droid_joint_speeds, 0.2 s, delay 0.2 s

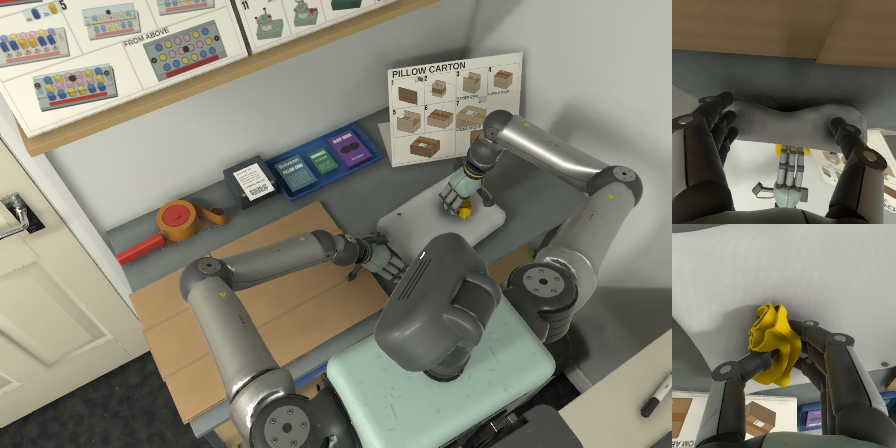R joints 75 73 -81 95 -79 0 17, 492 -451 74, 7 12 -99, -8 99 11, 11, tips 0 -12 142, 23 10 146, 0 17 147, -23 9 145. L joints 82 7 -112 93 -22 -5 -9, 448 -227 40, 2 -71 -71, 100 2 0, 110, tips 0 65 145, 23 -63 146, 0 -63 147, -23 -64 147. Torso joints 740. Camera -100 259 1258, 49 -27 -83, -48 -88 1

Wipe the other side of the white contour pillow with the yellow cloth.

[0.01, -0.29, 0.05, 0.07, -0.07, -0.10, 0.34, 1.00, 0.000, 0.000, 0.000, 0.000, 0.000, 0.000, 0.000, 0.000, 0.000, 0.000, 0.000, 0.000, 0.00, 0.00, 0.00, 0.00, 0.00, 0.00, 0.00, 0.13, 0.000, -0.001, 0.005, 0.000, 0.000, 0.000, 0.000, 0.000, 0.000, 0.000, 0.000, 0.000, 0.000]
